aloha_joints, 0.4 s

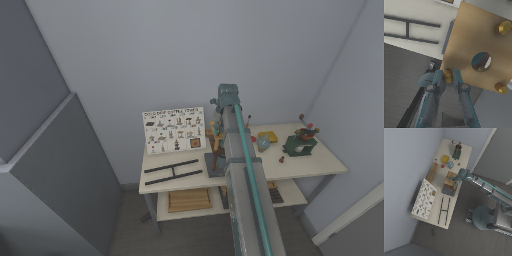R joints 5 106 87 87 3 -100 -25, 680 -49 356, 10 4 -99, 34 -94 -1, 18. Torso joints 701. Camera 40 160 921, 76 -9 -64, -11 -99 0
[0.095, 1.844, 0.087, 0.087, 0.050, -1.752, -0.431, 0.19, 0.701]

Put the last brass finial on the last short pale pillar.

[0.095, 1.827, 0.085, 0.086, 0.050, -1.735, -0.432, 0.09, 0.701]
